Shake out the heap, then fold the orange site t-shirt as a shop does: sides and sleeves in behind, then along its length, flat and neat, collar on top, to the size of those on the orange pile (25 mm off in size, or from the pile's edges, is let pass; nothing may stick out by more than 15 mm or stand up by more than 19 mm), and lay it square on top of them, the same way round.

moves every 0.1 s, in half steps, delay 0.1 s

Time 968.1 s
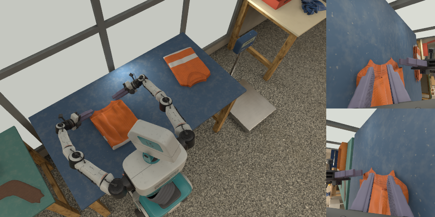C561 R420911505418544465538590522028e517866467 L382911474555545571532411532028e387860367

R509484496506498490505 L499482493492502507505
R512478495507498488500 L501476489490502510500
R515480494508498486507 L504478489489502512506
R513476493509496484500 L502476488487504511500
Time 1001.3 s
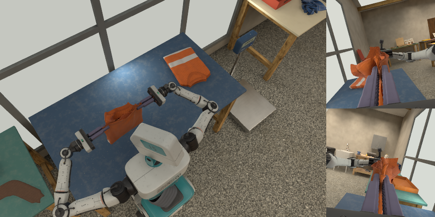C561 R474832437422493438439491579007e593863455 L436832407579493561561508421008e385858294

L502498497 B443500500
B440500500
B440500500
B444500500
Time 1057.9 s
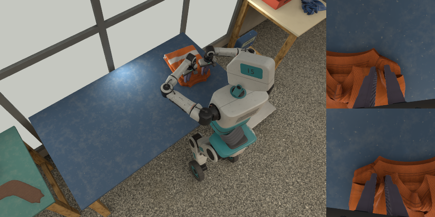C561 R596911567500600500405500469013e670855570 L560911549500600499420499441012e519853487

R495500497500500500493 L505500503500500500494
R495500497500500500493 L505500503500500500494
R494500499 L504500505
R494500499 L504500505
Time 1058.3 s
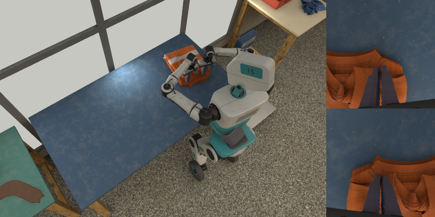C561 R594911567501600500405500469004e668855569 L561911549500600499420499440005e520853488

R492500498 L507500504
hold
hold
hold
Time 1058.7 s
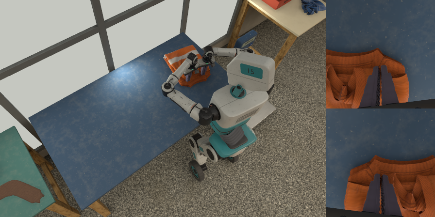C561 R593911566501600500405500469004e667855569 L562911550500600499420499441005e520853489

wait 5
R500498500500500504500 L500496500502500497500
R502492501498500508500 L498492499506500494500
R503490502496500511500 L497490498508500491500
R505490503495500513500 L497490498509500489500
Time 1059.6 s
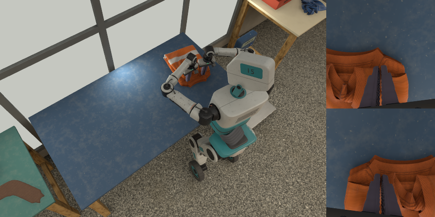C561 R594910566496600499405496469004e671855570 L562910550503600502420503441004e518853486

R505490503495500513500 L496490500509500489500
R505490503496500511500 L495492497508500491500
L497494498
R502498501499500502500
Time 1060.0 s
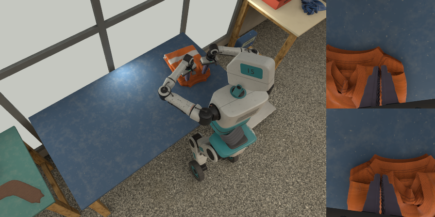C561 R595908567487599496406487469004e677856570 L561908549510599508420513441004e514854481

hold
hold
R501500498499498502500 L498500499502502497500
R503498499497498505500 L498498499504502493500
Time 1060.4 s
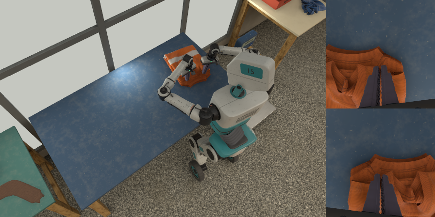C561 R595908567487599495406486469004e678857570 L561908549511599508420513441004e514854481

R502496501497496510500 L499496497505502491500
R503494502497496510500 L501494498505502491500
R503494502497496510500 L498494499505504491500
R503494502496496511500 L498494499508504491500
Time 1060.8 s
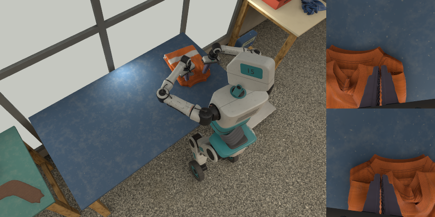C561 R596907567481598493408479467004e683858571 L561907549517598511420521443004e511856477

R504496500496496511500 L499494497508502491500
R506496501496496511500 L499494497508504491500
R505494503495494513500 L498496499507504488500e488502477
R506496501495494513500 L497496496508504486500
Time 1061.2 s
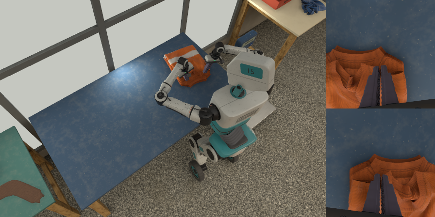C561 R597906568472595489411470464004e689860570 L560905548525595516420530447004e509857472

R506498501493494512500 L497496496508504486500
R506498501492494514500 L499498497508504486500
R506498501492494514500 L499498497508504486500
R506498501494494515500 L500498496508506486500
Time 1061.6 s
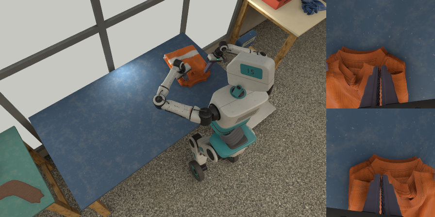C561 R598905568463591483417459462004e696863569 L560905548535591521423541451004e506860466

R507498499492494514500 L499498497510506487500
R506498501492494514500 L497498496507504488500
R506498501495496513500 L497496496507504488500
R506496501495496513500 L497498496507504488500
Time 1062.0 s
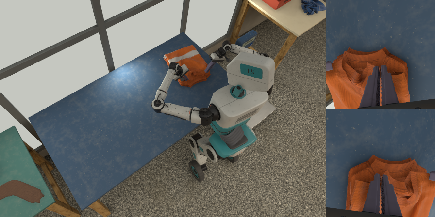C561 R599904568454586476424448461004e702866567 L560904547545586525426551457004e505863460

R506496501494496510500 L497498496506504490500
R506498501494496510500 L499498497506504490500
R506500501495496509500 L501498498505502491500
R504500500496496507500 L499500497504502493500
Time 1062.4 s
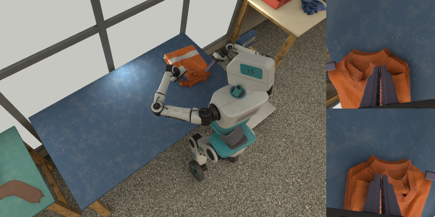C561 R601904568448580472430441461004e706868565 L559904546553580527429559462004e504865457

hold
hold
hold
L500500500
hold
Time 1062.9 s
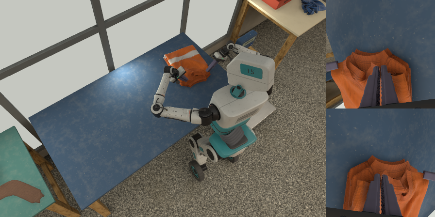C561 R601904568447579470431439461004e706868565 L559904546555579528430562463004e504865456

R500500500499500502500
R502500501498500503500 L498500499502500497500
R503502502497498505500 L498500499503502495500
R503502502496498507500 L497502498504502493500
R503500502496498507500 L497502498505502491500
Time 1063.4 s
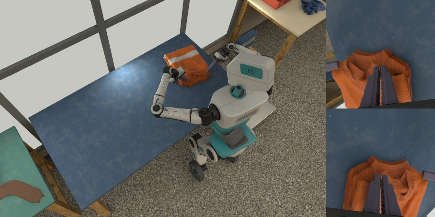C561 R602904568445577468434436461004e708870564 L559904546557577528432564465004e504866454

R506500501495498509500e515500494 L495502497505502491500
R506502501495498509500 L496502495505502491500
R507502504492498509500 L496502495505502491500
R505500503492498509500 L496500495506502490500
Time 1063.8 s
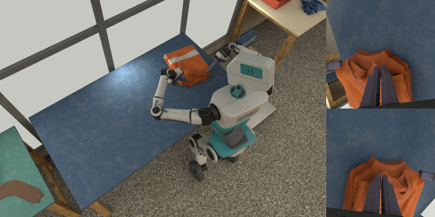C561 R603904569440572464438430463004e711871563 L558904545563572530436570468004e503868451

R506502501495498509500 L495500497506502490500
R506502501495498509500 L495502497505502491500
R506502501493498508500 L497502498505502491500
R505502503495498509500 L497502496505502491500
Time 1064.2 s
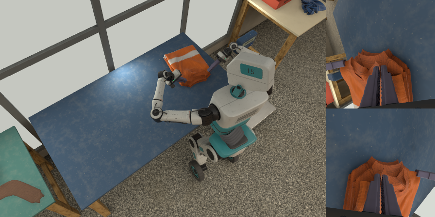C561 R604905569436566460444425465004e713873561 L557905544568566532440575472004e504870448

R504502500496498507500 L497500496504502493500
R503500502497498505500 L497500498503502495500
R502500501 L498500499
hold
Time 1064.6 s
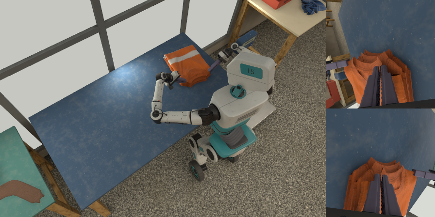C561 R605905570434562458448421467004e714874560 L556905544572561533444579475004e504872447

hold
hold
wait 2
R500500500499500502500 L500502500499500497500
R500502500497500505500 L499504497500500496500
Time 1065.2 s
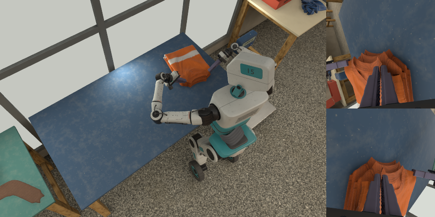C561 R605905569433561457449421467004e714874560 L556905544572561533444579475004e504872447

R502504501494500506500 L499504497503500495500
R503504499494500506500 L499504497504500493500
R503506499496500507500 L497506496504500493500
R502506501496500507500 L497506496502500492500
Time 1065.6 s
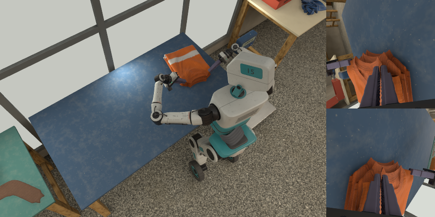C561 R605906569430556455453417470004e715876559 L556906543575557534448582477004e504874445

R502506501496500507500 L497504498503500490500
R503506499495500509500 L497506496503500490500
R504506500493502508500 L497506496505498491500
R504506500493502508500 L497506496505498491500
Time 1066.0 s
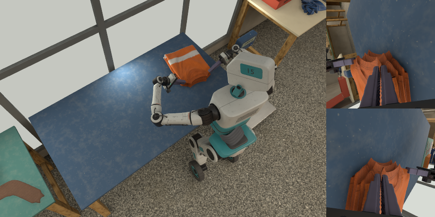C561 R606907569427550453457413473004e716878557 L555907542579550536454586479004e505876443

R502504501496500507500 L497506496504500493500
R502504501496500507500 L499504497501500494500
R501504498497500505500 L499504497501500494500
R503504499497500505500 L499504497503500495500
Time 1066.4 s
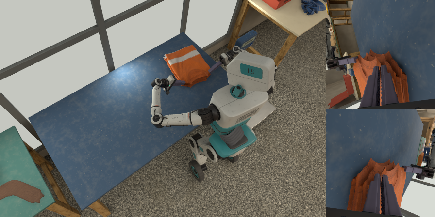C561 R606908569425545452462411476004e717880556 L555908542581545537459589481004e505878442

hold
hold
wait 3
R498498499500500500504 L502498501500500500504
R497496498500500500509 L502494501500500500509
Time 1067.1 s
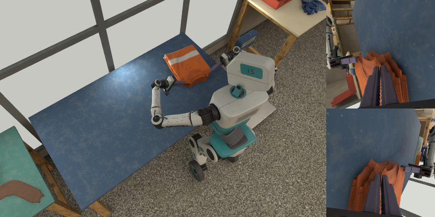C561 R607908569424544452463410477004e717881556 L555908542581544538460590481004e505878441

R497494498 L502494501
R499494497500500500510 L503494499500502500514
R498494499 L504494500
R498494499500500500506 L503494502500500500506
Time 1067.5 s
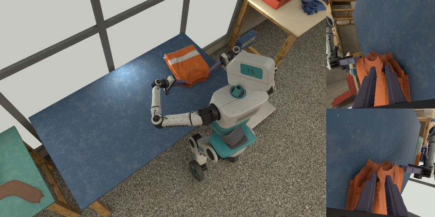C561 R606907569424544452463410477019e717880556 L556907542582544537460590482019e505878442

R498494499 L502494501
R498494499 L502494501
hold
hold
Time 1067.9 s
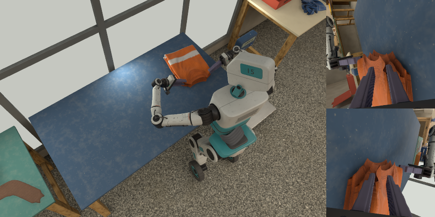C561 R606906569424544452463410477025e717880556 L556906542582544537460590482025e505877442

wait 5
R504500500 L497500498
R508500502 L493500496
R511500504501500498500 L491500492
R515500506 L487500490
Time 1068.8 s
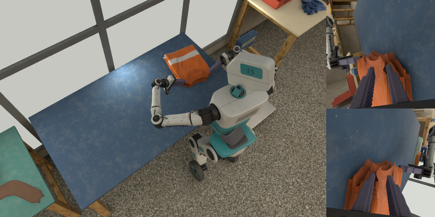C561 R607906569424544452463410476025e718880556 L555906541582544537460590482025e505877441

R515498506 L487498490
R515500506 L487498490
R517500507 L487500490
R517500507 L485500489
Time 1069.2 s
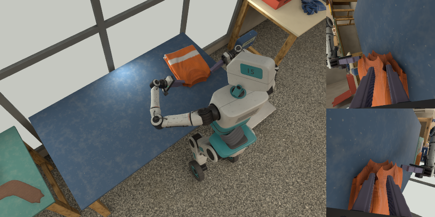C561 R611906571424544452463410476025e720879555 L552906539582544537460590482025e505877439

R515500506 L485500489501500498500
R516500504 L487500490
R513500505 L491500492
R510500503 L494500494
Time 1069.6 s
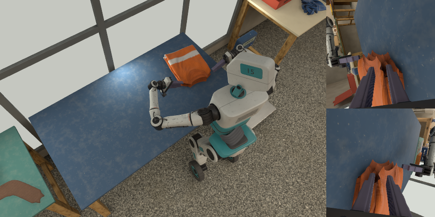C561 R614906572424544452463410476025e721878555 L549906537582543537461590482025e504876437

L495500497
R502500501
hold
hold
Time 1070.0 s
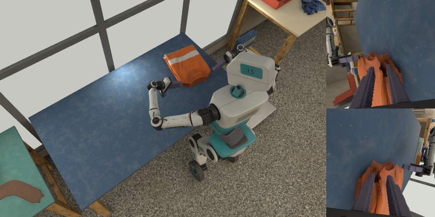C561 R615906572424544452463410476025e722878554 L548906537582543537461590482025e504876437

R502494501499500497500 L498494499497498501500
R504488505497502496500 L494490499495498502500
R508486507497504494500 L492486498493496501500
R507486508497504494500 L490486497493496501500
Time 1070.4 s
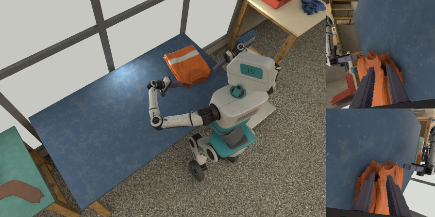C561 R616904573425546452460411478025e722877555 L547904536581545537460589478025e504875437

R507484508497504494500 L490484497493496501500
R509484509497506494500 L489484499493494501500
R509482509497506494500 L489484499492494502500
R508482511496506491500 L487482499492494502500
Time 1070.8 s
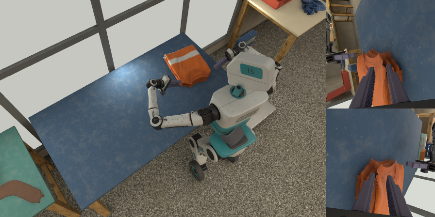C561 R617900575425548454454413482025e723874555 L545900536579548538460587472025e503872436

R508482511496506491500 L487482499490494501500
R506482510496506491500 L488482500490494501500e494478503
R502484508496508491500 L490482501488494500500e495482504
R500484509493510492500 L492482502488492500500
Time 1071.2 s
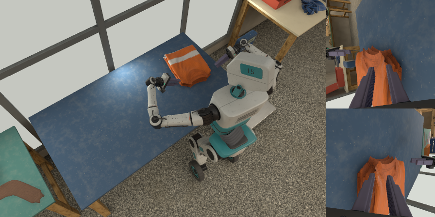C561 R618896577427552456447416488025e723871556 L542896536577552538461584463025e502868437

R497484510487514490500 L494484506484486496500
R496482511482518487500 L494484506482482492500
R496482511482520487500 L493482508481480489500
R494482510481520489500 L493482508479478488500
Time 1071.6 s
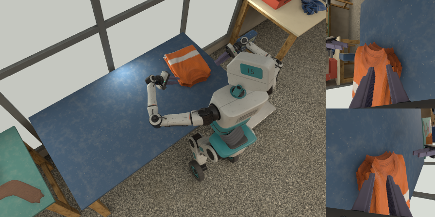C561 R618892580426554460440420505025e723869557 L541892537574553540471580447025e501866436

R494484510479522488500 L493484508478478490500
R495484513478522486500 L492482509478478490500
R495482513480522487500 L491482511478478490500
R493484512479522488500e500484504 L491484511478478490500
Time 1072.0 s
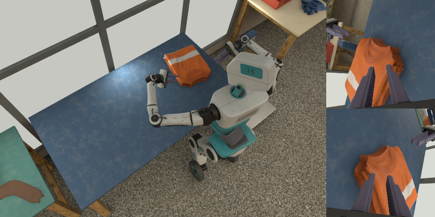C561 R617889582425555463435429527025e722867558 L539889539572555543487571431025e501864437

R494484515479522488500e500482504 L491486511476478489500
R494484515480522487500 L490484513479478488500
R494484515480522487500 L490484513479478488500
R494486515480522487500 L492486514478478490500
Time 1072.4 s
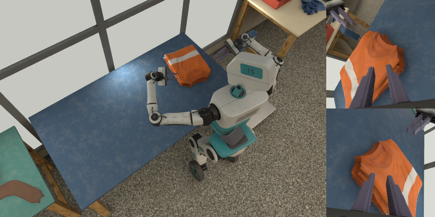C561 R615885585425557467435442549025e722863559 L537885542569556546506559419025e501862438

R494486515479522488500 L492488514478478490500
R494488515479522488500 L491486516478478490500
R491488516480520487500 L491488516478480490500
R491488516482520487500 L491490516480480491500
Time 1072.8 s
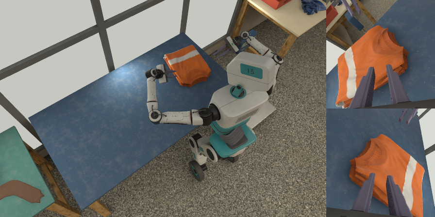C561 R614882589425559470439457567025e719861561 L535882545566559547523543413025e500860441

R494490515482520487500 L491490516480480491500
R494490515481520489500 L491488516483480490500
R491492516483520490500 L491490516483480490500
R492492514484518488500 L492494514482482492500
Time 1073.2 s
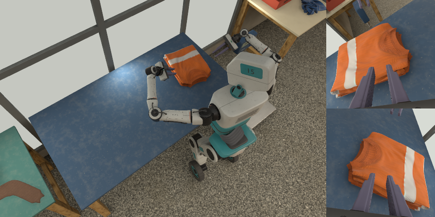C561 R612880592426562473448473581025e717859563 L533880549563562548539527412025e500858445

R493492512485518489500 L492492514482482492500
R492494514485518489500 L492494514483484493500
R492496514484516491500 L492494514485484494500
R493494512486514492500 L492496514486484492500
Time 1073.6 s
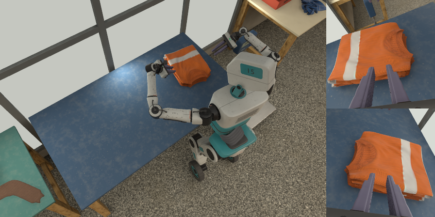C561 R610879595428564475457487590025e713857565 L532879552560564547552513415025e501856448

R494496510488514493500 L495496513486486492500
R494496510489512491500 L493496512487488495500
R494498510491512492500 L494496510489488496500
R495498509491510495500 L494498510491490495500
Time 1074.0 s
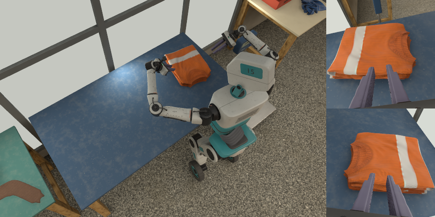C561 R609878598429566476466498594025e711855566 L530878555559566546560502420025e501854452

R497498505495506497500 L497500505495494497500e500488504
hold
hold
L500500500
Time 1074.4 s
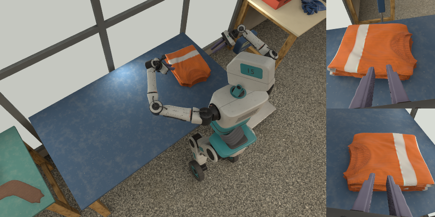C561 R609878598429567476468500595025e710855566 L530878555558567546562500422025e501852452

R500500500500502500503 L500500500500500500503
R498502499498506499500 L503502502500494500500
R497502498499512497506 L505502503497486501506
R494502499499518497500 L504502505495482502500
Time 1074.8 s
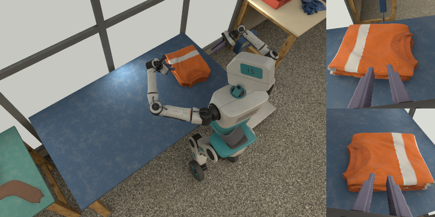C561 R608878598429567479473501596025e711855566 L530878556556567549566499425031e501852451

R494502499500522496509 L506502506495478502503
R494504499498524495500 L508504507496476503500
R492502498498526495505 L508502507496474503505
R492504498498528495500 L508504507495472502500
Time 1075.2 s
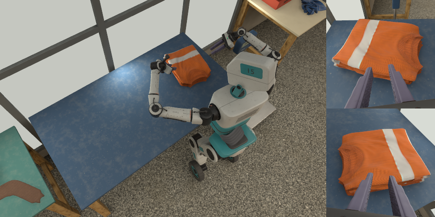C561 R607879598429570492491502600039e715854564 L532879557545570555579498438039e500851447

R493504496498528495504 L506506506495472502504
R493504496498530495500 L508504507495470502500
R492504498497532494505 L509504505493468501504
R492506498497532494500 L509504505493468501500
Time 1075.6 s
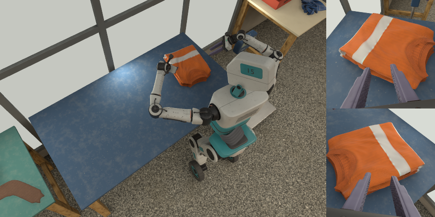C561 R605880597432573507514504599048e717852563 L534880558531573561591496458047e500849446

R491506495498532492504e495480504 L509506505492468502505
R493506496498532492500 L509506505492468502500
R493504496498532495504 L509504505493468501504
R494506494498532495500 L507504504495468502500
